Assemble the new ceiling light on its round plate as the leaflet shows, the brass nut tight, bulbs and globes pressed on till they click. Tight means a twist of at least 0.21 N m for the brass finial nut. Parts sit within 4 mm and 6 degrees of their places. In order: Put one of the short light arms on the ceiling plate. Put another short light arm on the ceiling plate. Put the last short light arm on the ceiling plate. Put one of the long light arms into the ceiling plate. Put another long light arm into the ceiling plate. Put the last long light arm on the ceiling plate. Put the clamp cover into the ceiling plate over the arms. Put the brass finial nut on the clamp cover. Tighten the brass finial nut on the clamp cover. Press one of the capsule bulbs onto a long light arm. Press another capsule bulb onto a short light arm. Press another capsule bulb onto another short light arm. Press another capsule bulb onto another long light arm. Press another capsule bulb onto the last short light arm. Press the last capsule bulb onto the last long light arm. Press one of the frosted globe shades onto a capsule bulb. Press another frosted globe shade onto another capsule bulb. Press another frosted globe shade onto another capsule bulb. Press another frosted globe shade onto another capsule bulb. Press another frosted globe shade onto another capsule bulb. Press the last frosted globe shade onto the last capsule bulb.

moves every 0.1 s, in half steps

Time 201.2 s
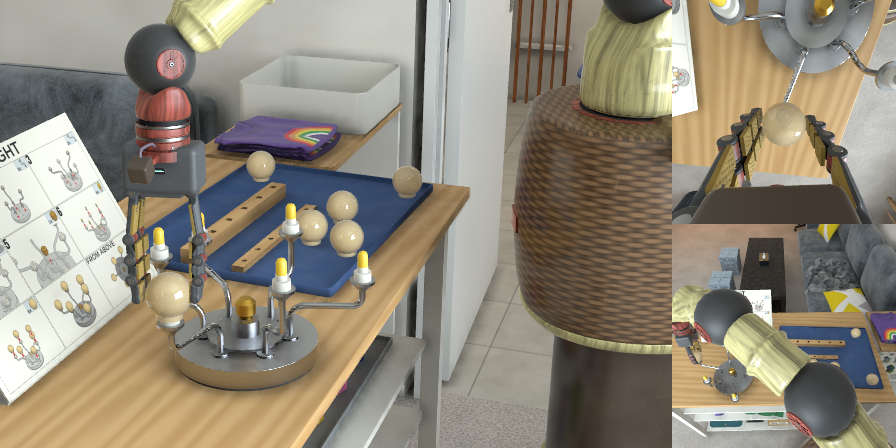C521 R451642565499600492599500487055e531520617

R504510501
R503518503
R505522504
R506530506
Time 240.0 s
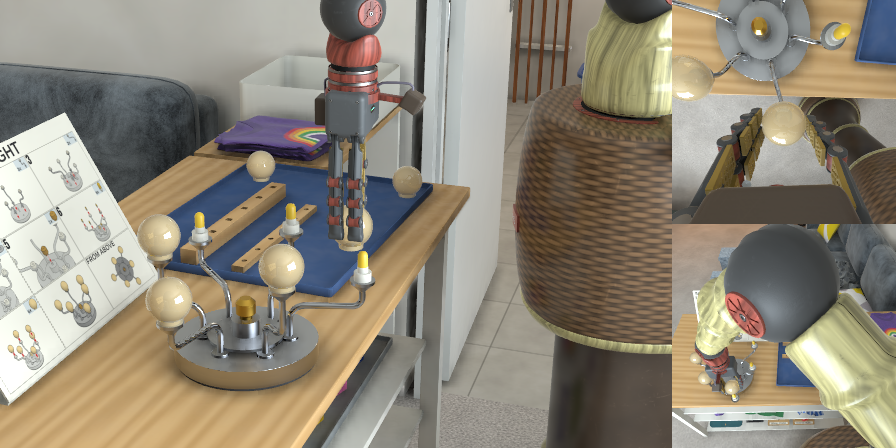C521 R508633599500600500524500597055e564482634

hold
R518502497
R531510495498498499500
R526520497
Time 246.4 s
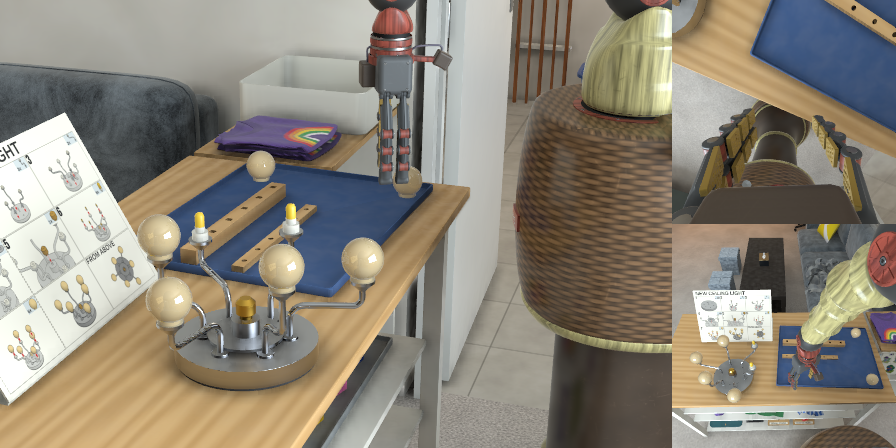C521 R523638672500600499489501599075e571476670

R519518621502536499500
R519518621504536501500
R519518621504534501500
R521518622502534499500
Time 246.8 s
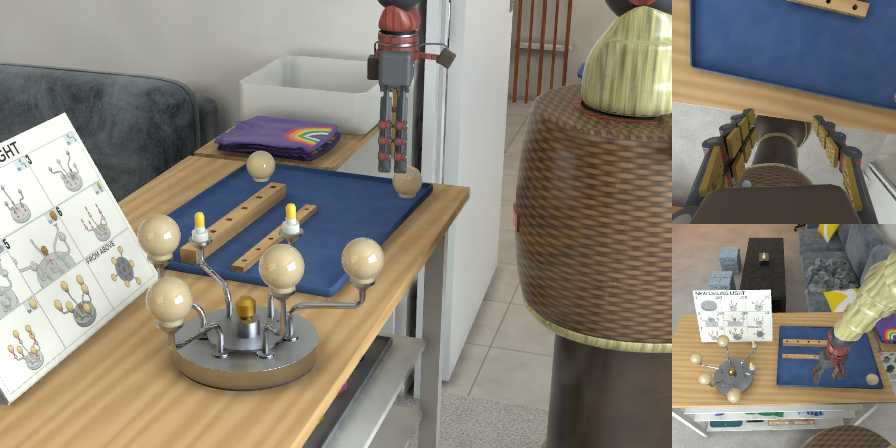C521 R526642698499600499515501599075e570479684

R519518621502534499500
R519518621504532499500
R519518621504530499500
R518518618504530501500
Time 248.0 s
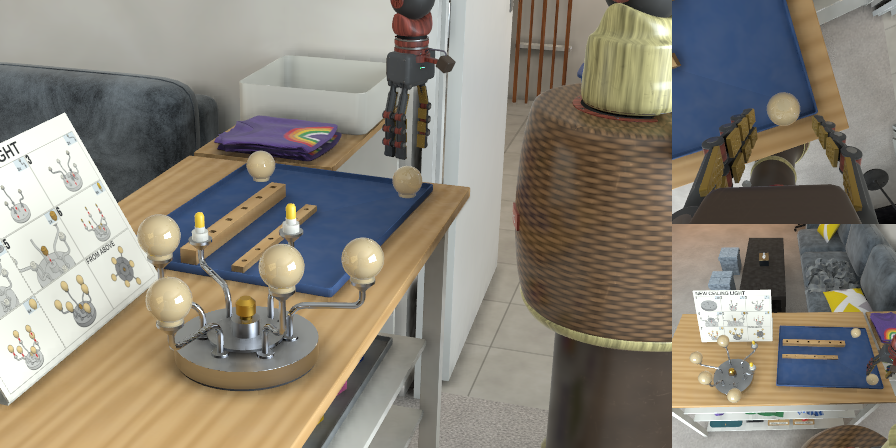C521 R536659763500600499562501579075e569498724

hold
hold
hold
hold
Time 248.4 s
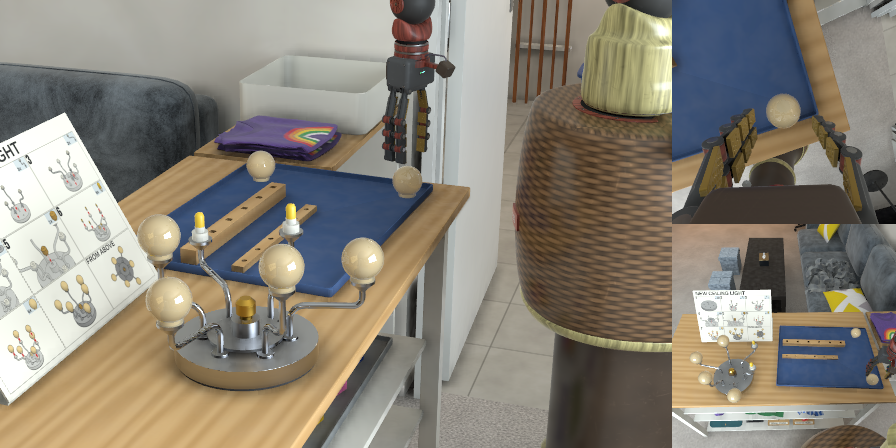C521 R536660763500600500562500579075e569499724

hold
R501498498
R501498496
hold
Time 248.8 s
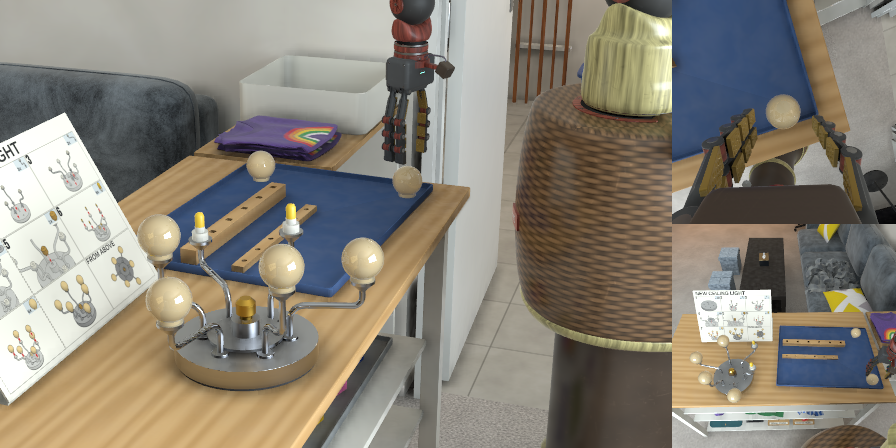C521 R536660763500600500562500579075e568499724

hold
hold
R501522496
R501548496
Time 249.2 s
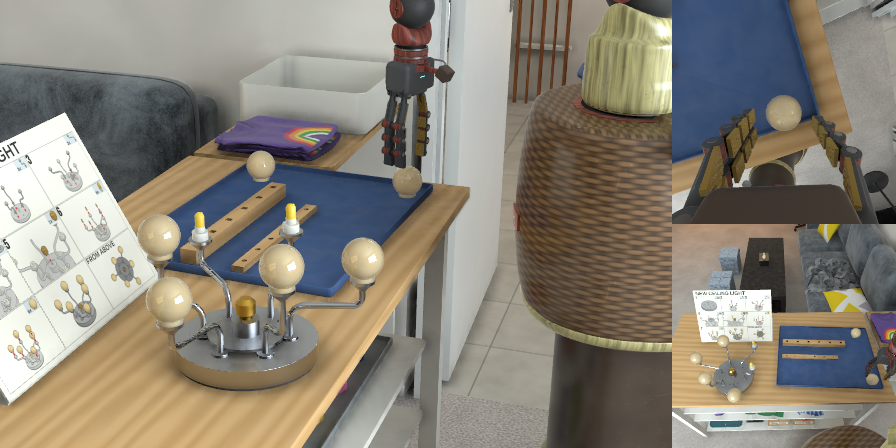C521 R536664762500600500562500579075e568500725

R503560497
R502550501
R503528497
hold
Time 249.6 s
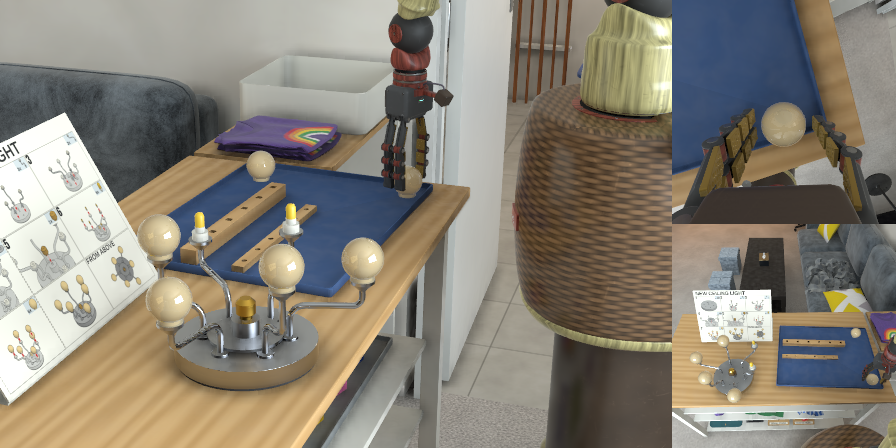C521 R536673763500600500562500579075e564509729

R503494497501500502500
hold
hold
R500500500500500500471
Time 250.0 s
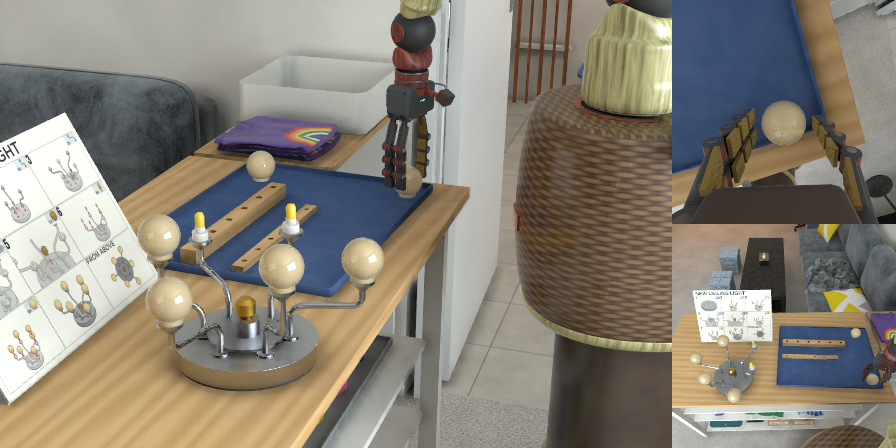C521 R536673762500600500562500579075e565508729

hold
hold
hold
hold
hold
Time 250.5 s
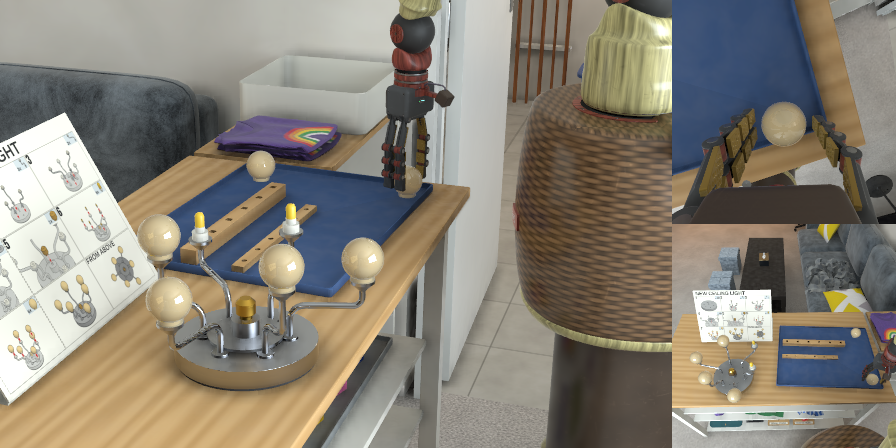C521 R536673763500600500562500579075e564509729

hold
R502492499
R501470496
R499442491500498500500
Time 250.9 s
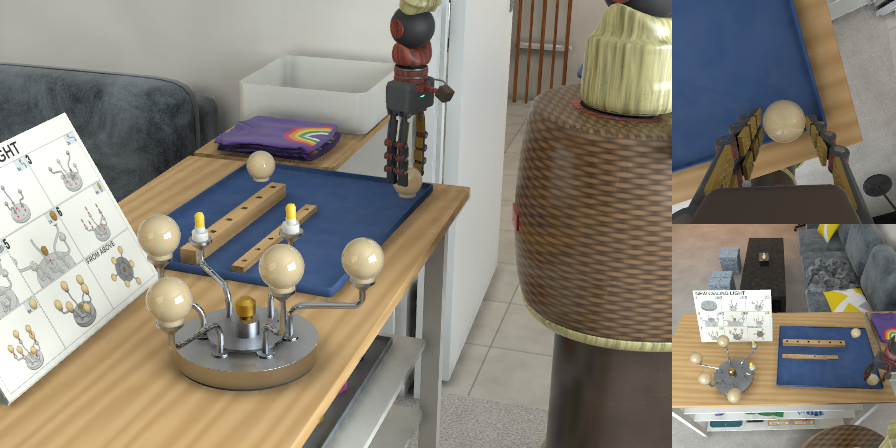C521 R536669762500600500562500579053e565507728

R490418470500492500500
R484406443500486500500
R473412418500482500500
R465426402500478500500
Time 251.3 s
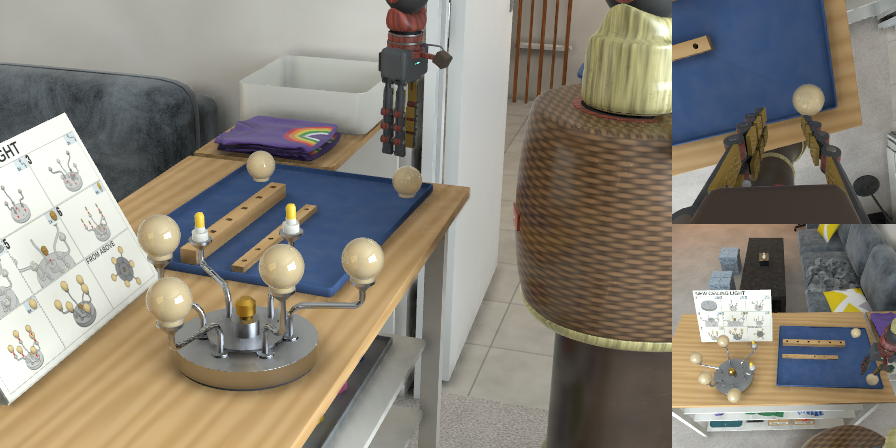C521 R531651749499600501552500585046e568492715

R460442392498476499500
R459452387498474499500
R460456385498472499500
R460456383498472499500
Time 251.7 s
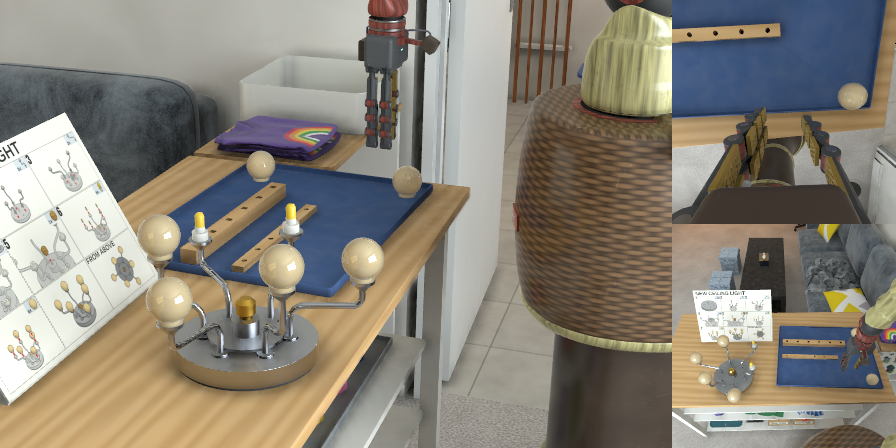C521 R522641725500600501534499594046e568483698

R459456383498470501500
R459458383496468501500
R458458385496468499500
R456458384498468499500
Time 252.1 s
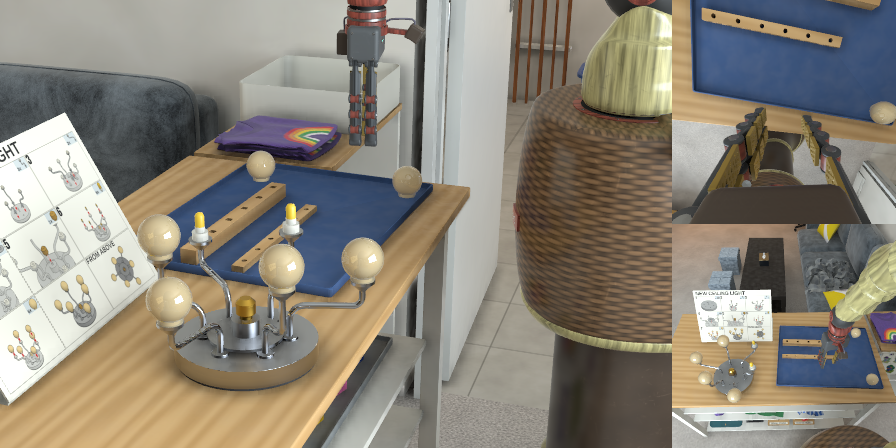C521 R512632700500600501512499599046e569477683

R456458384498468501500
R459458383496468501500
R458456385496468501500
R455456386498468501500
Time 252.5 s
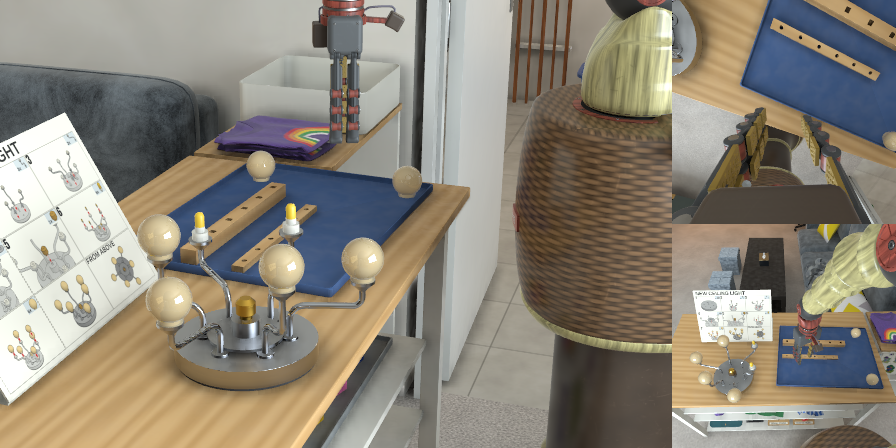C521 R503623674500600501488499599046e571474671

R456458384498468499500
R458458385496470499500
R458460385496472501500
R458466385498474501500
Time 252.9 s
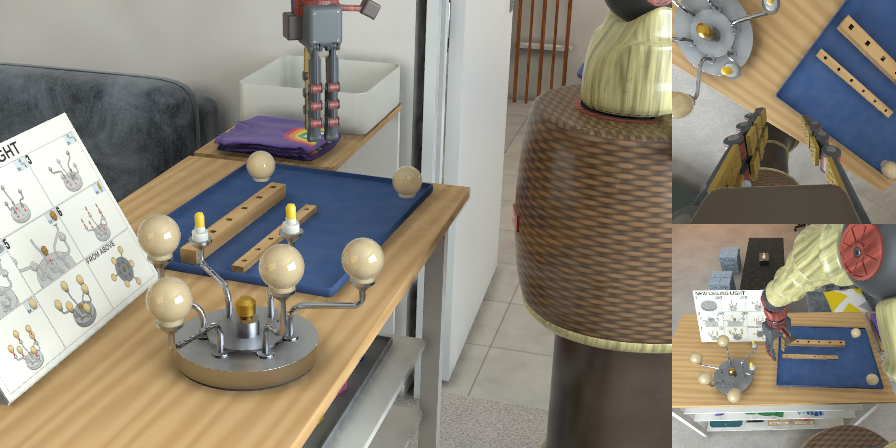C521 R493614649500600501466499594046e570473661

R456476384498476499500
R455492386498476499500
R460520400496480501500
R470548420496484501500
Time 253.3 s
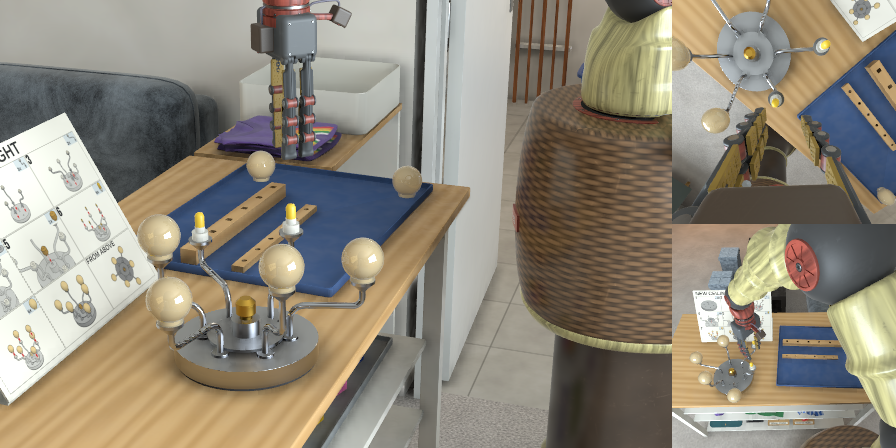C521 R484616626500600501452500588046e562477650

R485558454498490501500
R496552484498494501500
R502530499
hold
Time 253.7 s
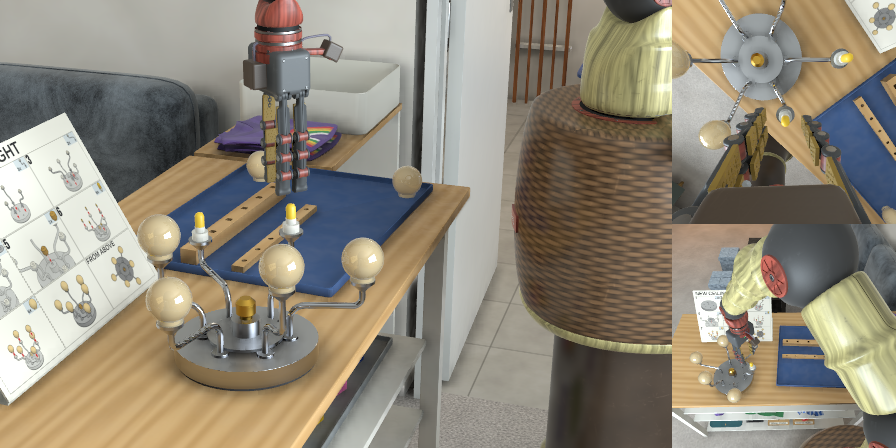C521 R483625621500600500448500586046e555483646

hold
hold
hold
hold
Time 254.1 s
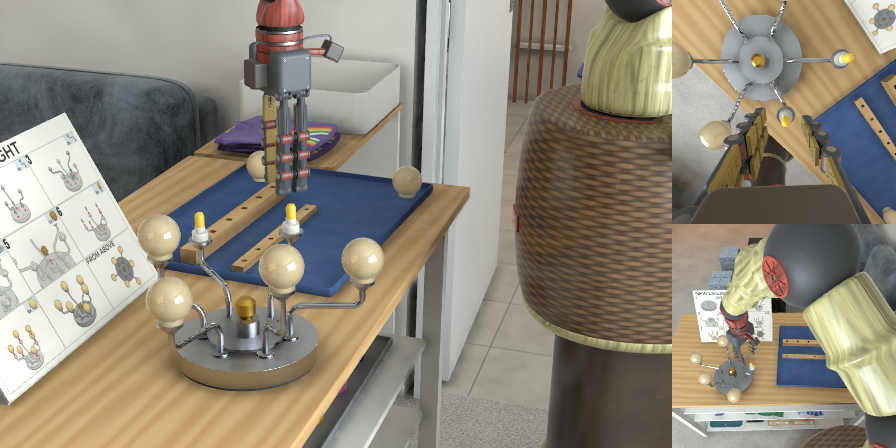C521 R483625621500600500448500586046e555483646

R501498504
hold
hold
hold
hold
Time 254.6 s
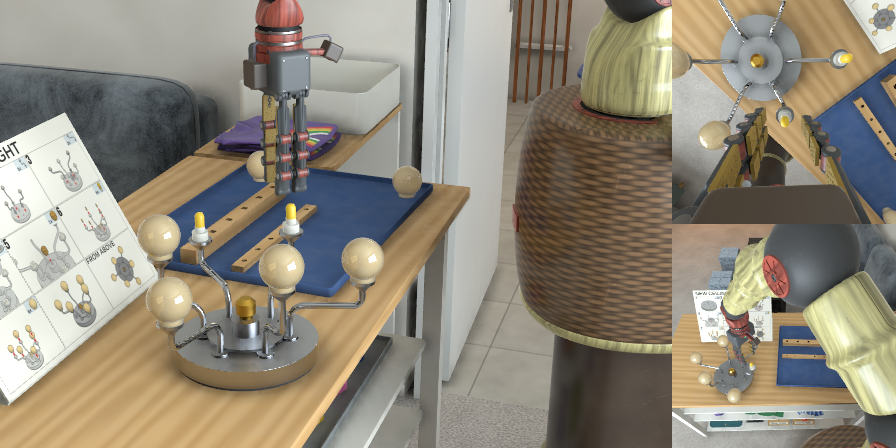C521 R483625621500600499448500586046e555483646

R509486517500502500529
R517480539500506500500
R528492571500512500500
R539510598500516500500
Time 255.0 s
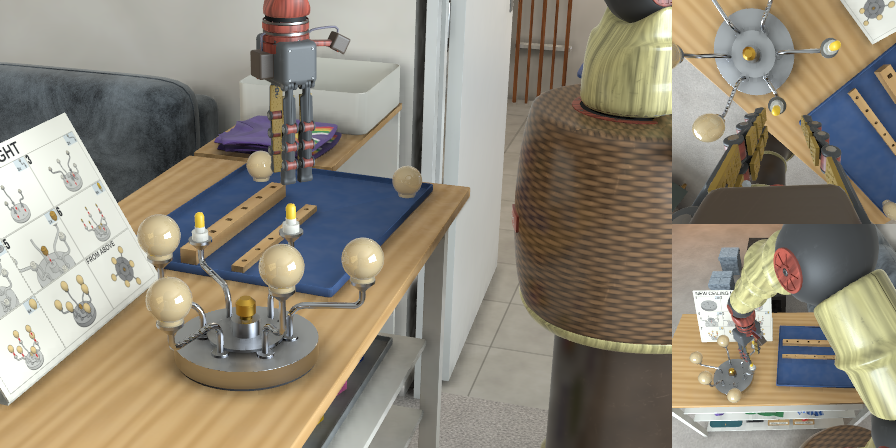C521 R486623629500600500452500588046e558480651

R545520612500520500500
R544522616500524500500
R546524617502526501500
R546524617502528501500
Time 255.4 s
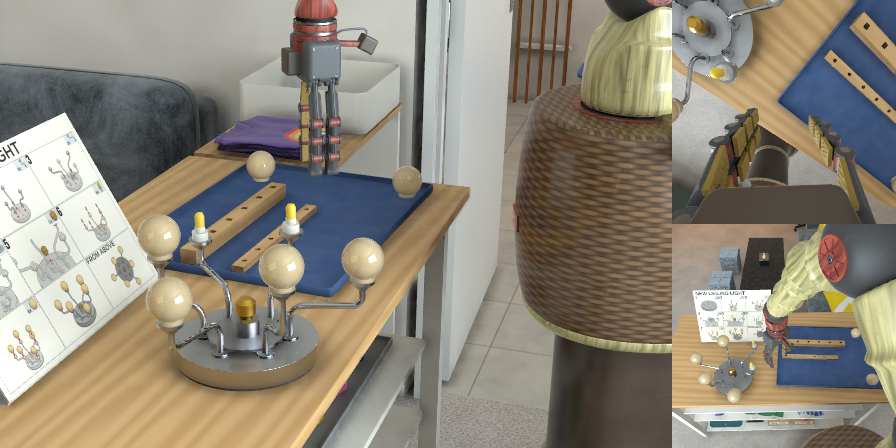C521 R495629654499600499468501595070e562478662

R546524617502530499500
R546522617502532499500
R548522617502534499500
R547524619502534501500
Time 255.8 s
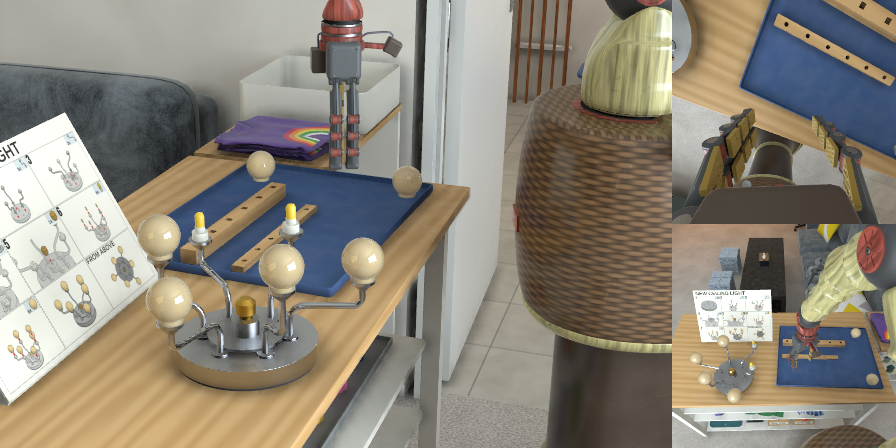C521 R505635679500600499492501600075e564479673

R547524619502534501500
R545522618502536499500
R545524618502534499500
R546524617502534499500
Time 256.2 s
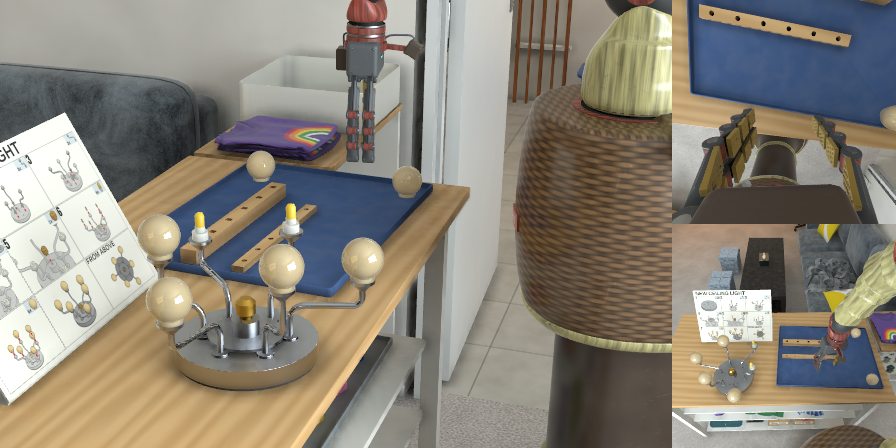C521 R514640705499600499518502598075e565481687

R546524617502534499500
R543522618504532499500
R546524617504530499500
R546524615502528499500
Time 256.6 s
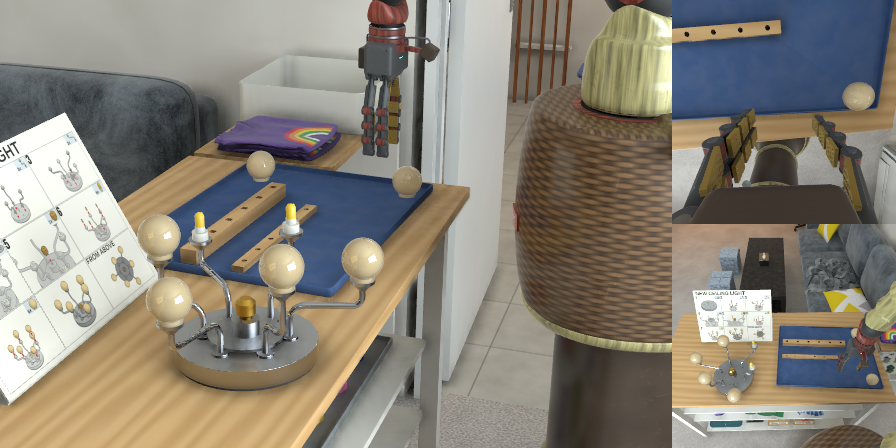C521 R524646731499600499541501591075e567486702

R546524615502526499500
R542524615504524499500
R539528604504520499500
R534532586502514499500
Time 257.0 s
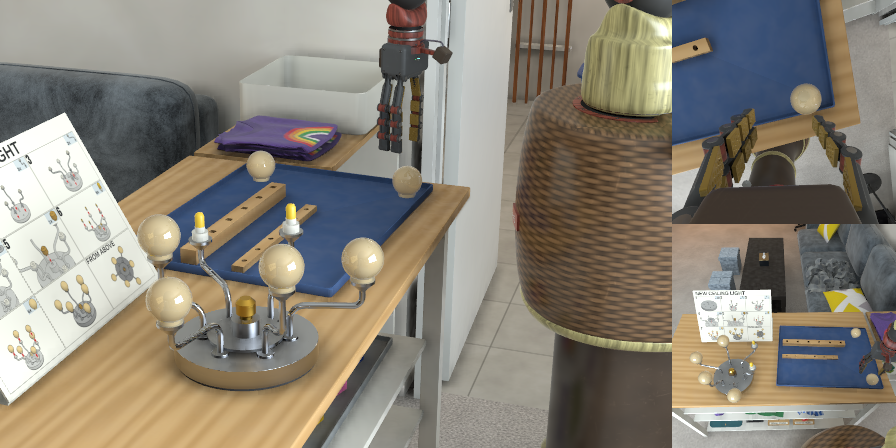C521 R533652755500600499557501582075e570492718

R522536553502508501500
R508538521502504501500
R501524502
R499506498
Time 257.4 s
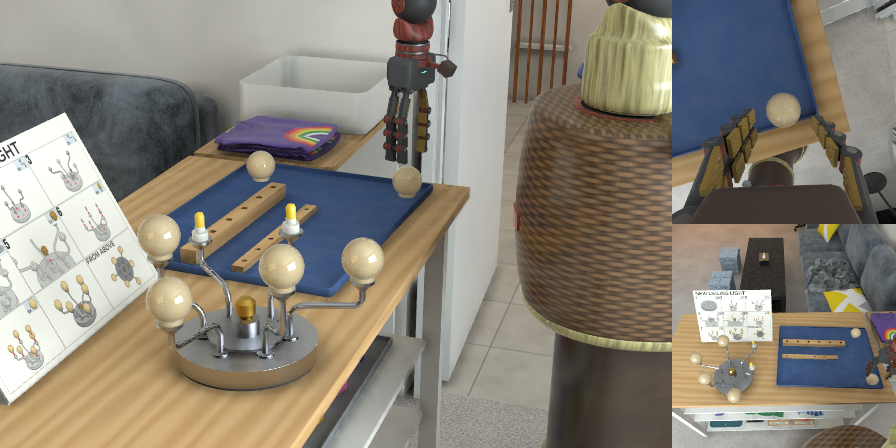C521 R536660763500600499560501580075e569499725

hold
hold
hold
hold
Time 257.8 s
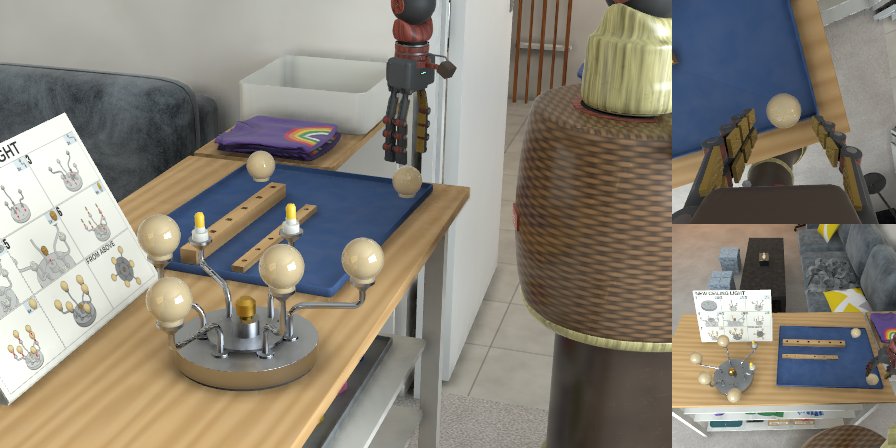C521 R536660763500600499560501580075e569499725

hold
R501496496
hold
hold
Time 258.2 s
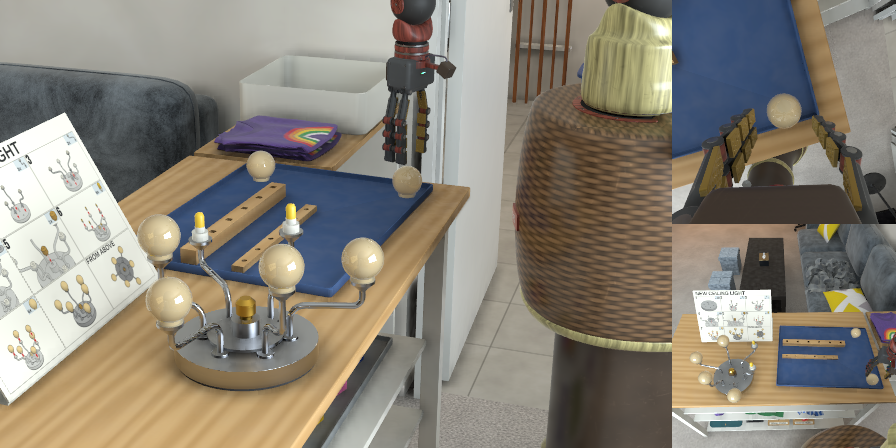C521 R536660762500600500560501580075e569499725

R502496499
hold
R502510499
R501536498
R501554498
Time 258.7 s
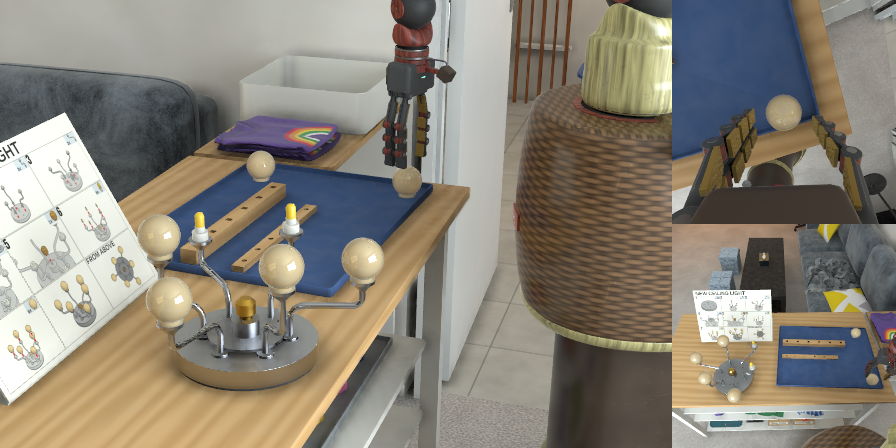C521 R536664763500600500560501580075e567502726

R501556498
R502540499502500501500
R503516497
hold
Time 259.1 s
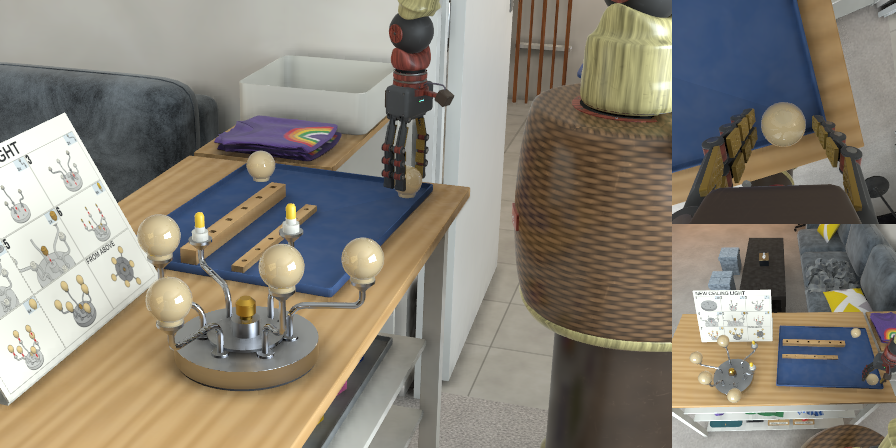C521 R536673763500600500560500580075e564509730

hold
hold
hold
R502498501500500500471
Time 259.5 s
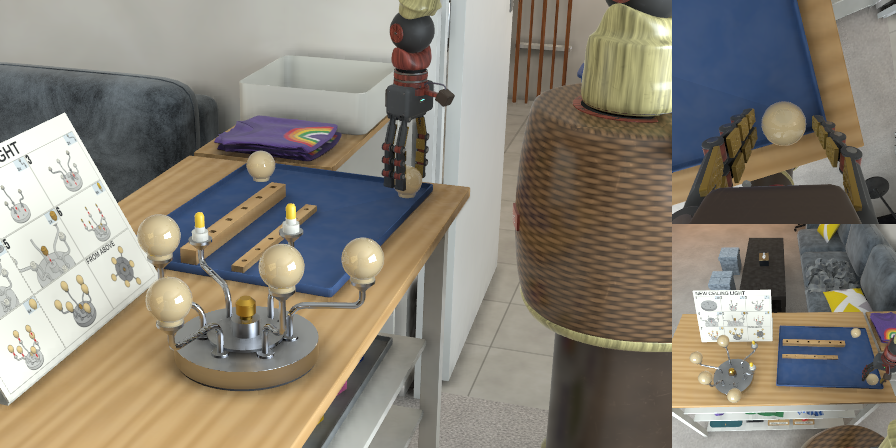C521 R536673763500600500560500580075e564508729

R502498499
hold
hold
hold
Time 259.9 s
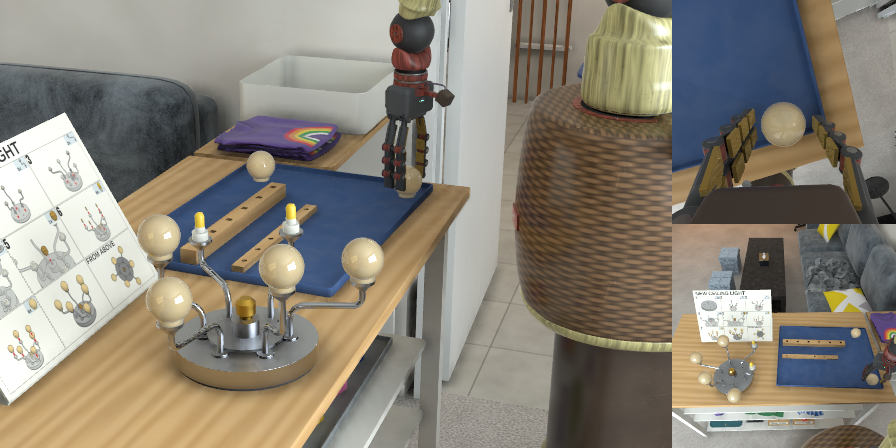C521 R536673763500600500560500580073e564509730

R501498498
hold
hold
hold
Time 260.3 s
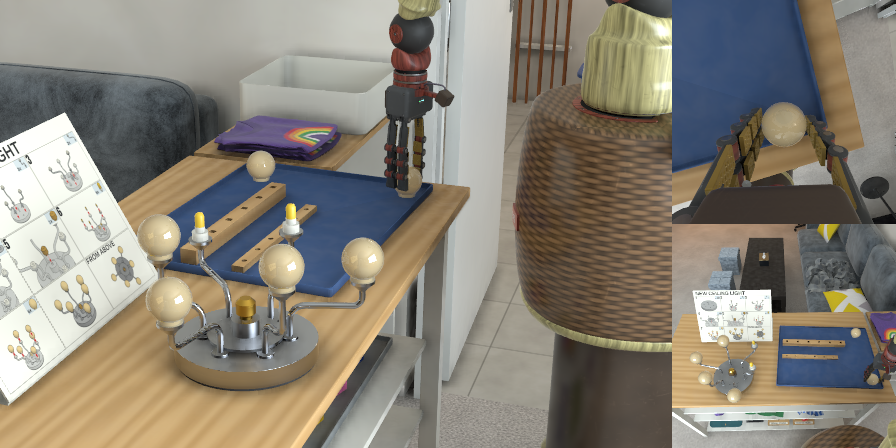C521 R536673763500600500560500580056e564509730

hold
hold
R502492499
R503470497
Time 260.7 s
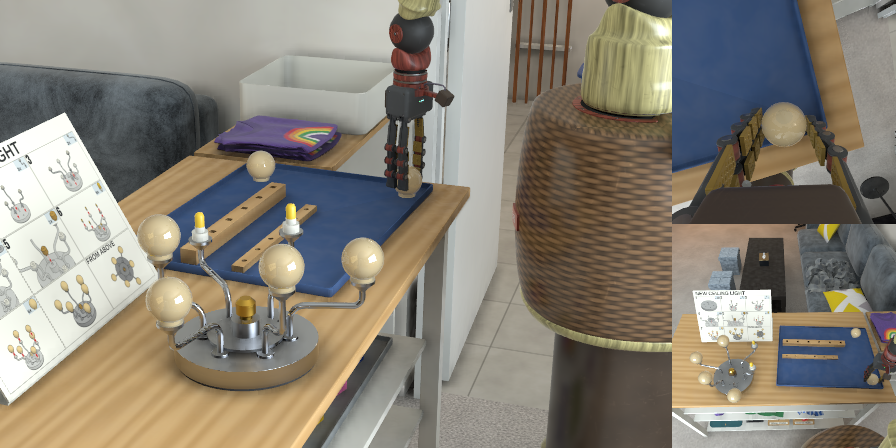C521 R536673763500600500560500580055e564509730

R500442492500498500500
R490416470500492500500
R482404442500486500500
R473410418500482500500
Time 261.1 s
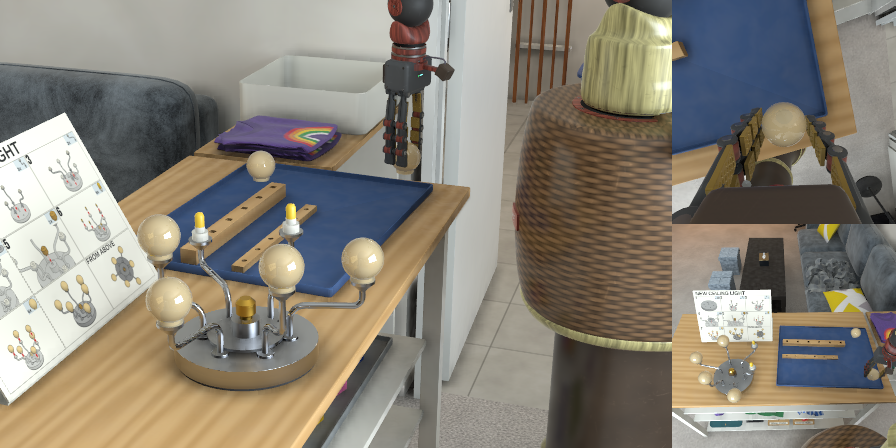C521 R533657757499600501555500583055e568496720

R466426400498478499500
R461442390498476499500
R459452387498474499500
R460456385498472499500
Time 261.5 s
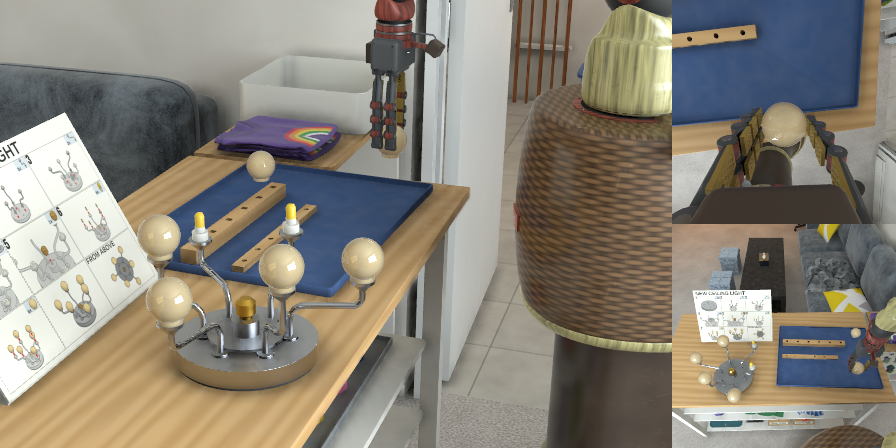C521 R525644734500600501539499592055e568484702

R460456385498472501500
R459456383496470501500
R459458383496470499500
R459458383498468499500
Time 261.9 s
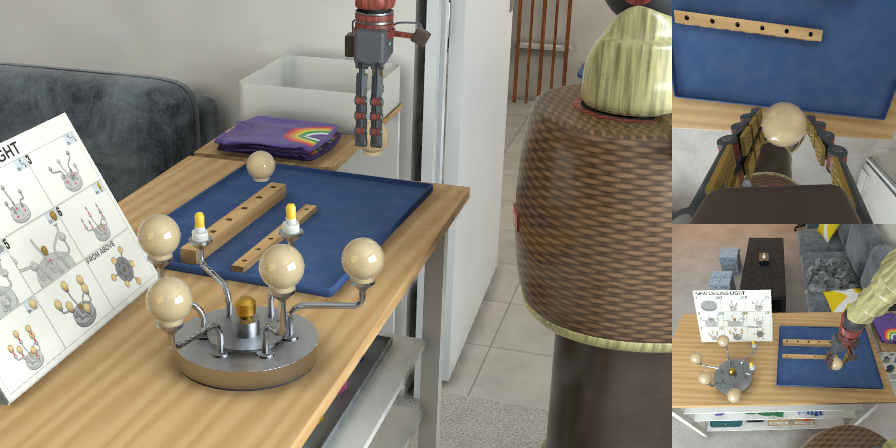C521 R516635709500600501518499598055e569478686

R459458383498468501500
R456456384496468501500
R458456385496468499500
R458458385498468499500
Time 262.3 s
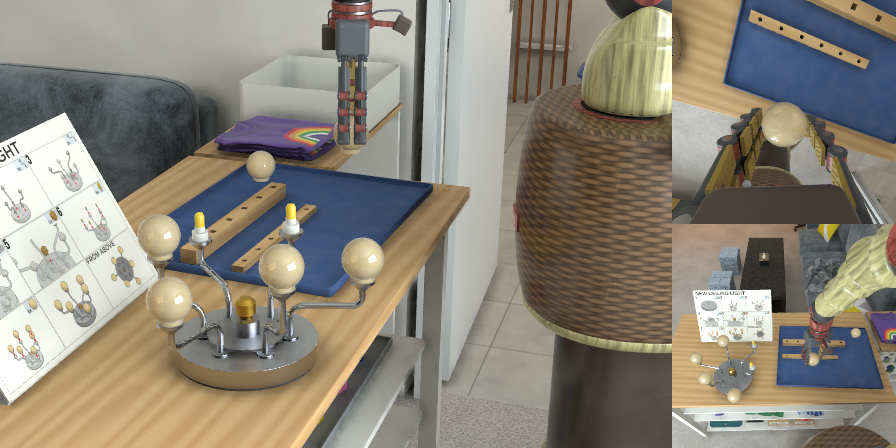C521 R507626684500600501494499600055e570474674

R456458384498468501500
R456458384496470501500
R457458387496472501500
R457460387498472499500
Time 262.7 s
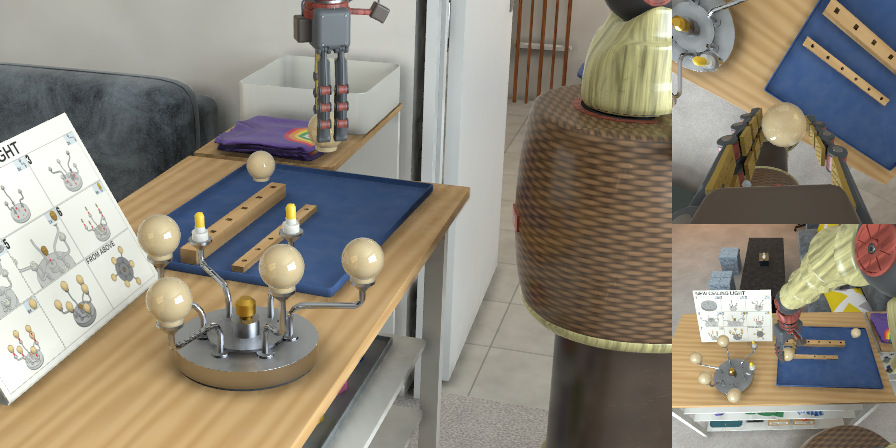C521 R497617658500600501472499596055e570473663

R458464385498472499500
R457476382498476501500
R456492384498478501500
R461520400498480499500
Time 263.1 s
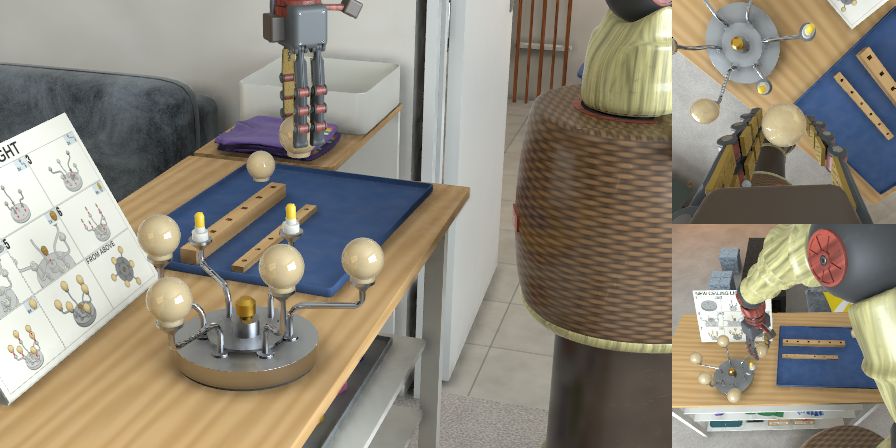C521 R487612633500600501454499589055e565475653

R472548422496484499500
R482558455496490501500
R495552484497494503500
R502530499
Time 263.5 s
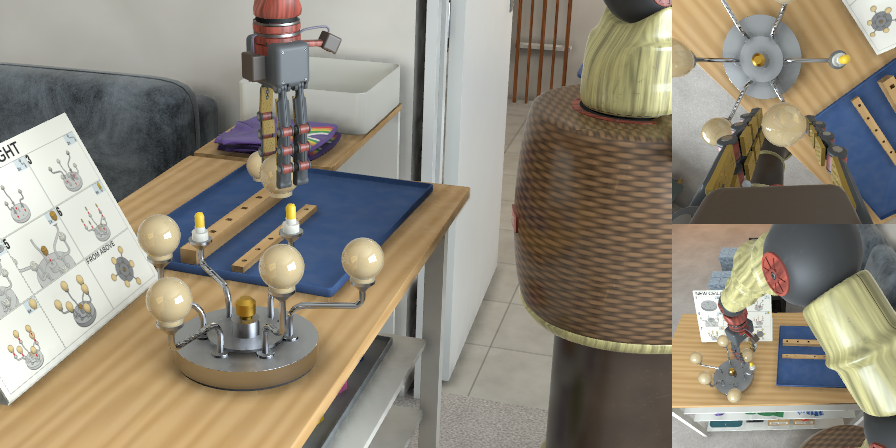C521 R483624621500600500447500585055e556482646

hold
hold
hold
hold
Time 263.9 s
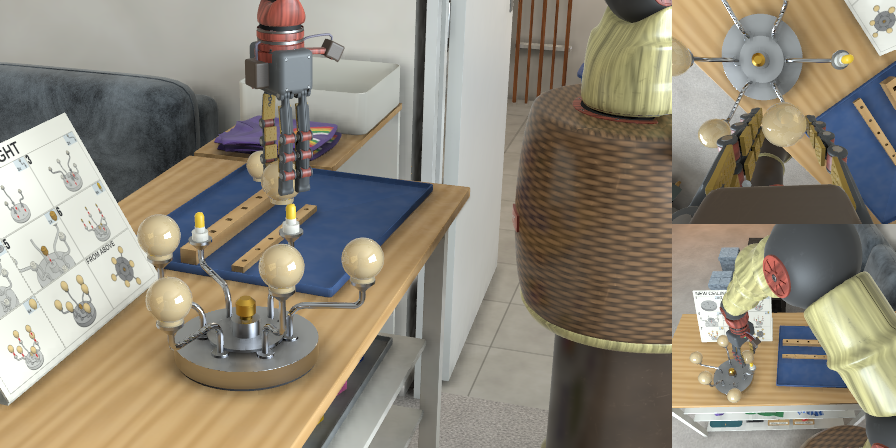C521 R483625621499600500447500585055e556483646

hold
hold
R503496505
hold
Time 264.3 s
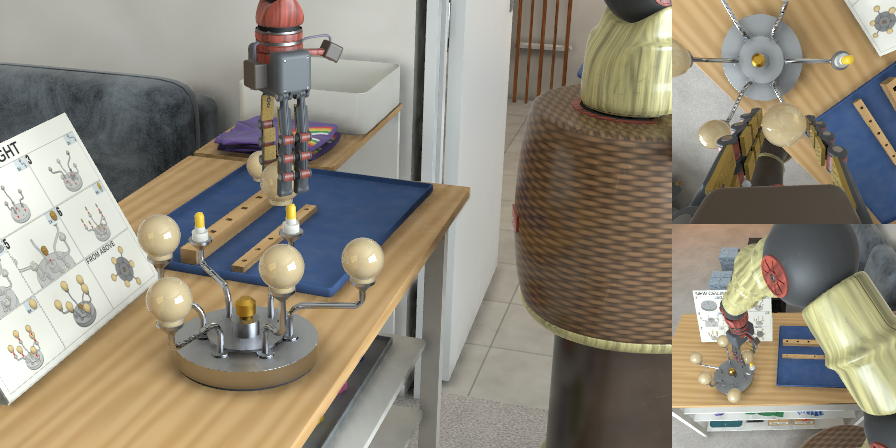C521 R483625621500600500447500585055e555483646

hold
hold
R515502511
R526508518
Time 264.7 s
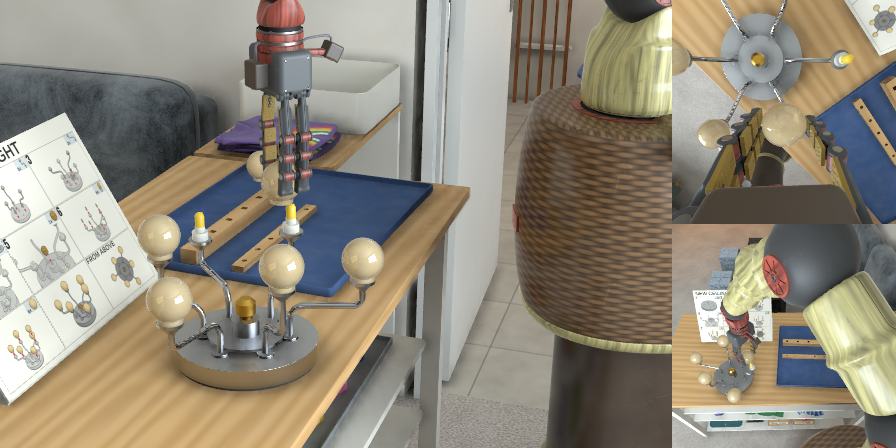C521 R483625622500600500447500585055e556483646

R523518515
R510526507
R501530502
R498526499500502500500
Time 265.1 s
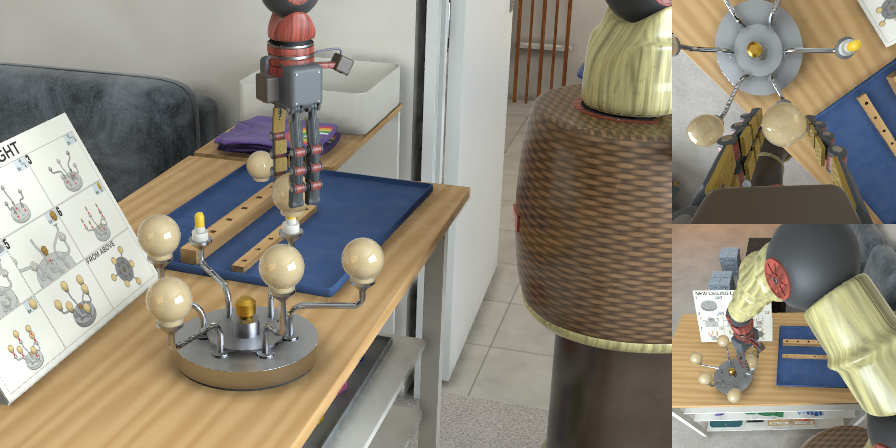C521 R486631624500600500447500585055e554485646

R502518501500518500500
R504508501500540500500
R505500504500568500500
R505500504500590500500
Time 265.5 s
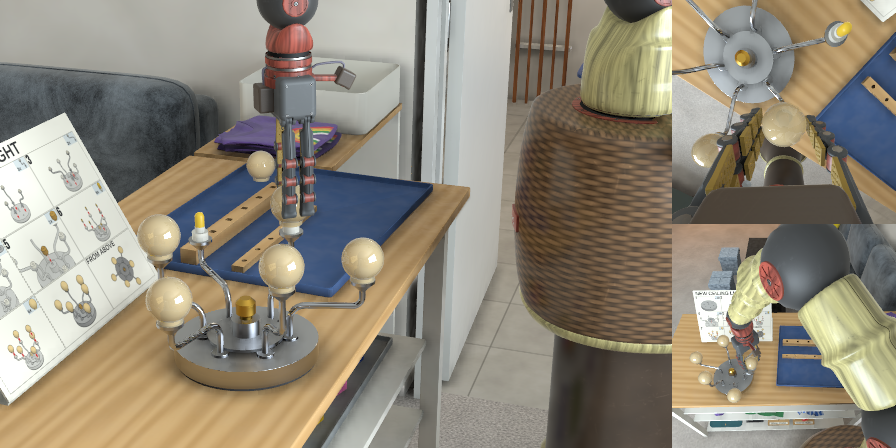C521 R486634624500600500474500597055e553486646

R501500502500600500500
R502500501500594500500
R502500501500562500500
R503498503499526502500
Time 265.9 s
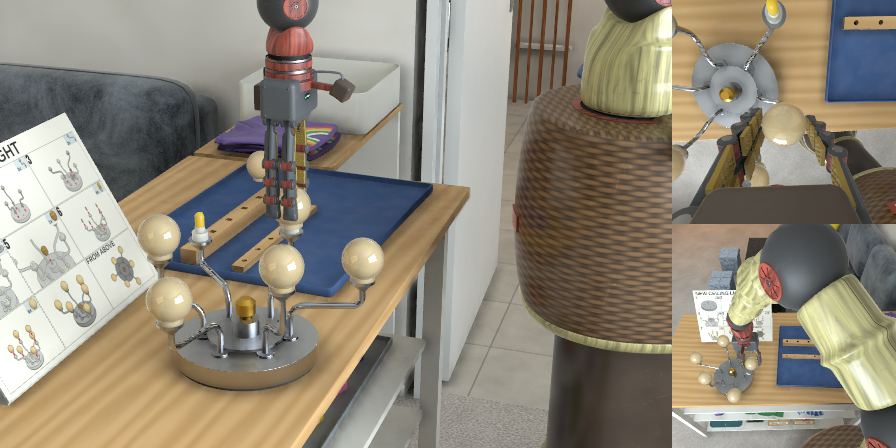C521 R486635624500600500537500593055e552487646

R503498503499508502500
hold
hold
hold
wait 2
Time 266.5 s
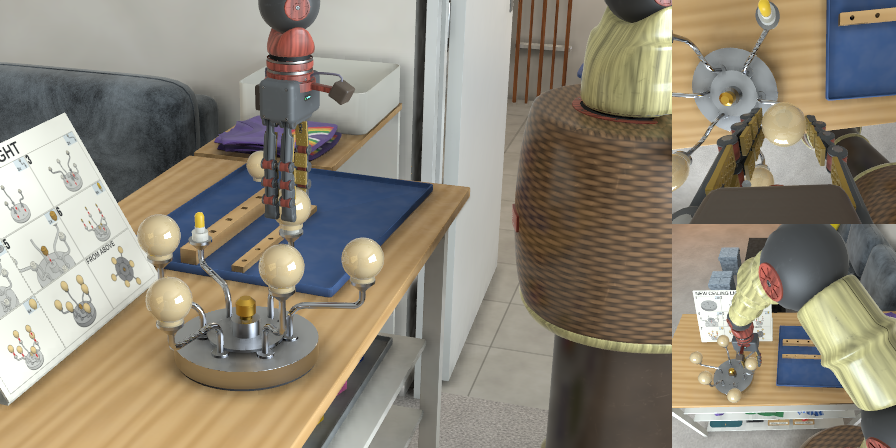C521 R486635624500600500540500592055e552487646

hold
R503494503
hold
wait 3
R504504501
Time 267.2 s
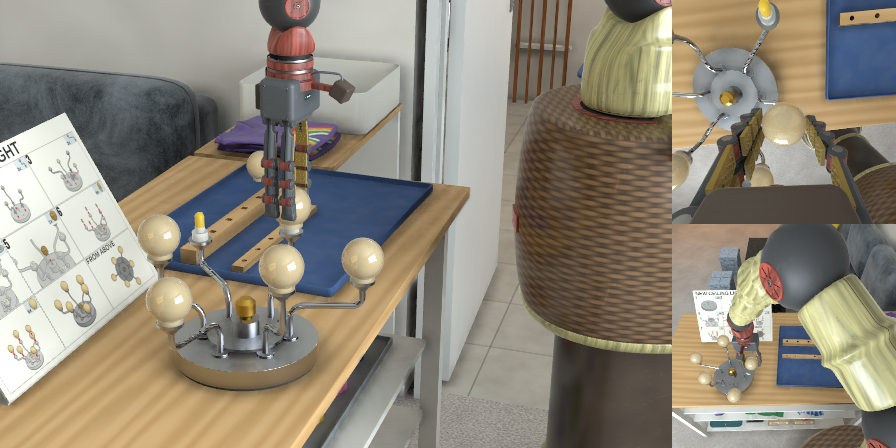C521 R486635624499600500540500592055e553487646

R504512501
R505518504
R507520504
R507526504
